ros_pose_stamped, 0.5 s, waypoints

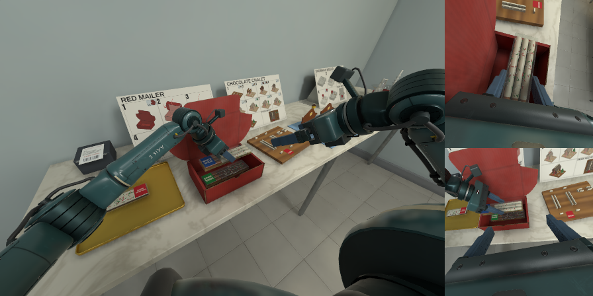R 370 -308 1052, 74 22 -64, 30 -95 2, 110. L 505 -181 915, 12 -60 -79, -98 -20 1, 51. Base. Camera 112 -28 1252, 76 -26 -59, -33 -95 0
right_pose: {position: {x: 0.3699, y: -0.3078, z: 1.0518}, orientation: {x: -0.894, y: -0.142, z: -0.422, w: 0.054}}
right_gripper: {position: 0.1100}
left_pose: {position: {x: 0.5047, y: -0.1814, z: 0.9147}, orientation: {x: 0.734, y: -0.599, z: 0.247, w: 0.205}}
left_gripper: {position: 0.0512}
base: {forward: 0.0000, left: 0.0000, turn_left: 0.000}

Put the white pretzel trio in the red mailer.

right_pose: {position: {x: 0.3698, y: -0.3077, z: 1.0518}, orientation: {x: -0.894, y: -0.142, z: -0.422, w: 0.054}}
left_pose: {position: {x: 0.5086, y: -0.1797, z: 0.8795}, orientation: {x: 0.734, y: -0.599, z: 0.247, w: 0.206}}
left_gripper: {position: 0.0434}
